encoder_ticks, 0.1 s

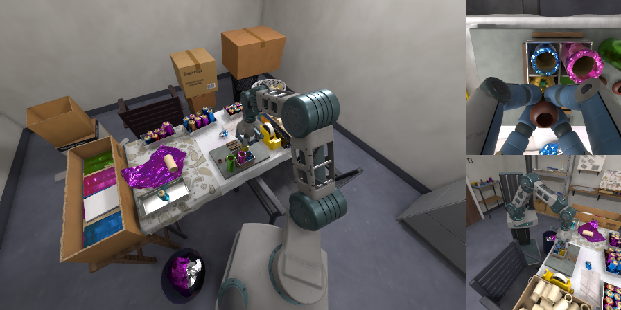R joints -1 -41 29 93 0 58 -51, 538 286 140, 0 0 -100, -5 100 0, 13, tips 0 -16 157, 15 0 157, 0 16 158, -15 0 157. Torso joints 543. Base. Head 19 54. Camera 10 187 765, 55 19 -81, 32 -95 0
2035,1580,2382,3106,2048,2705,1469,13,0,-16,157,15,0,157,0,16,158,-15,0,157,543,0,0,2048,2259,2664

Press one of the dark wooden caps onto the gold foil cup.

2020,1598,2417,3069,2050,2707,1466,13,0,-16,158,14,0,157,0,16,158,-14,0,156,543,0,0,2048,2258,2664
